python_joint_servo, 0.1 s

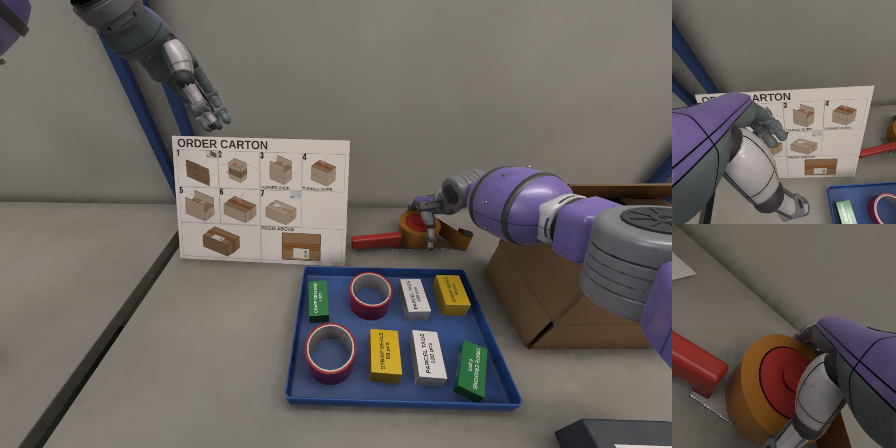R joints 104 25 -101 43 86 -35 14, 722 -208 29, 0 0 -100, 99 17 0, 96, tips 15 -28 114, 21 113 119, 4 105 125, -13 105 121. L joints 129 49 -74 87 91 -88 65, 568 193 374, -15 -45 -88, -93 -25 28, 70, tips 15 -5 124, 21 -89 125, 4 -89 125, -12 -90 122. Torso joints 434. Base. Head 2 40. Camera 170 2 506, 77 2 -64, 3 -100 0
right.servo_j([1.817, 0.437, -1.764, 0.748, 1.499, -0.610, 0.246])
right.gripper.move(0.096)
right.move_thumb(0.015, -0.028, 0.114)
right.move_index(0.021, 0.113, 0.119)
right.move_middle(0.004, 0.105, 0.125)
right.move_ring(-0.013, 0.105, 0.121)
left.servo_j([2.249, 0.860, -1.287, 1.510, 1.581, -1.539, 1.128])
left.gripper.move(0.070)
left.move_thumb(0.015, -0.005, 0.124)
left.move_index(0.021, -0.089, 0.125)
left.move_middle(0.004, -0.089, 0.125)
left.move_ring(-0.012, -0.090, 0.122)
torso.move(0.434)
base.move(0.000, 0.000, 0.000)
head.move(0.029, 0.698)

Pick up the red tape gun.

right.servo_j([1.816, 0.436, -1.763, 0.745, 1.500, -0.609, 0.244])
right.gripper.move(0.068)
right.move_thumb(0.017, 0.011, 0.126)
right.move_index(0.020, 0.090, 0.124)
right.move_middle(0.004, 0.089, 0.126)
right.move_ring(-0.013, 0.106, 0.121)
left.servo_j([2.249, 0.859, -1.287, 1.508, 1.581, -1.539, 1.128])
left.move_thumb(0.015, -0.004, 0.124)
left.move_middle(0.004, -0.090, 0.125)
